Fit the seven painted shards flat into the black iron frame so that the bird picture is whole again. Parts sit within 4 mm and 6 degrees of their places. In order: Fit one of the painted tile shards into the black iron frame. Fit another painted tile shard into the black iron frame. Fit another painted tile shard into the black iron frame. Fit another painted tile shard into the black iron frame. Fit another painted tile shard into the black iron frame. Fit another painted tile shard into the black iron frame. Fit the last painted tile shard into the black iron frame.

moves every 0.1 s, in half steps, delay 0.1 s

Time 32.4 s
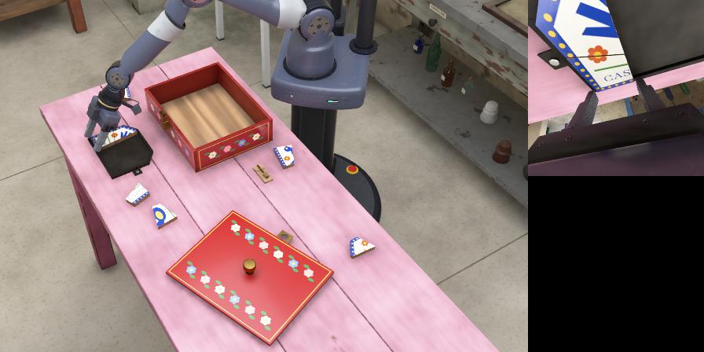C546 R370838612455585472552499414065e453727644

R502492502
R504478504500500502500
R506460520496512504500
R509448544490532504500
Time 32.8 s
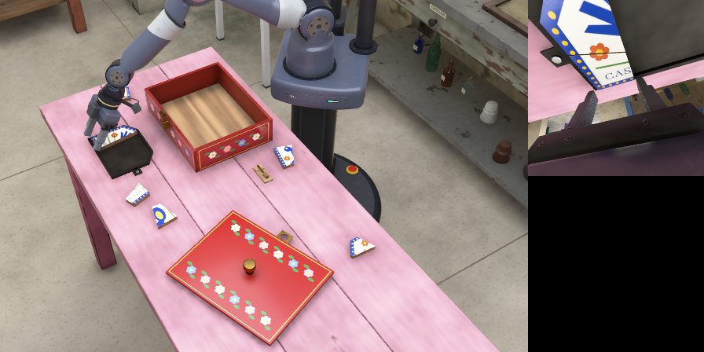C546 R370836613455585472552500414065e453725644

R513450564484548498504
R517460576478558492500
R517472580474562484504
R517482578474560478500
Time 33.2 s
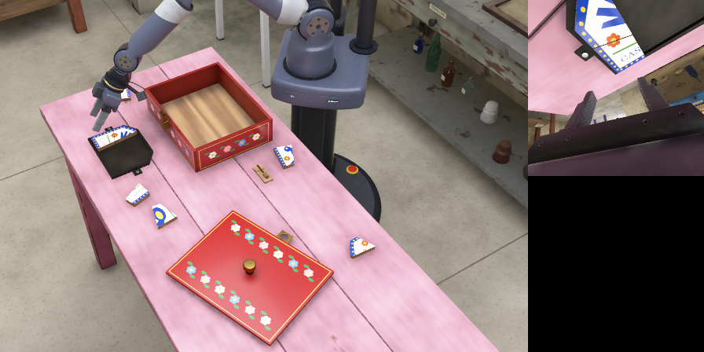C546 R373827625448582479522489403069e458715650

R515488576474560474504
R515494572476558470500
R515496570479558468504
R515498568483558466500
